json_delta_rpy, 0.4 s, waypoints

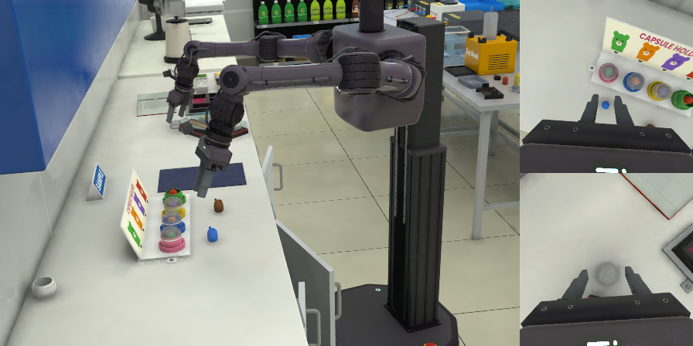R 538 -688 902, 27 -30 -92, -73 -68 1, 68. L 653 267 1008, 41 2 -91, 5 -100 0, 29. Base. Camera 931 1727 1664, -26 -88 -39, -95 31 -6

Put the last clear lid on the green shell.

{"right": {"position": {"x": -0.6, "y": -0.2, "z": -24.6}}, "left": {"position": {"x": 0.0, "y": -0.1, "z": 0.0}}, "base": {"forward": 0.0, "left": 0.1, "turn_left": 0.0}}
